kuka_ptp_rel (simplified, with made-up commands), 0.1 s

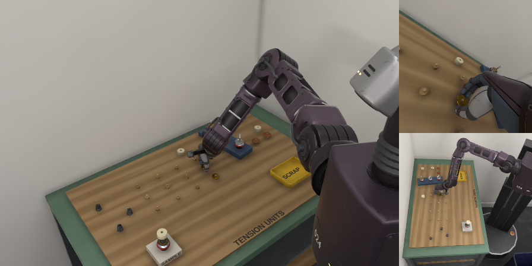R joints 7 99 -59 103 37 -52 130, 263 -569 25, 0 0 -100, 11 -99 0, 24, tips 13 21 104, 20 57 105, 5 58 105, -8 34 56, -17 33 50. Torso joints 730. Base. Camera 377 370 837, -8 -81 -58, -99 12 -2

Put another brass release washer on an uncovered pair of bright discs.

PTP_REL {A1 0.00, A2 -0.22, A3 0.04, A4 -0.29, A5 -0.02, A6 0.04, A7 -0.14}
GRIP(16.9)
SET_thumb({thumb_x 0.0, thumb_y 1.2, thumb_z 0.0})
SET_index({index_x 0.0, index_y -1.2, index_z 0.0})
SET_middle({middle_x 0.0, middle_y -1.0, middle_z 0.0})
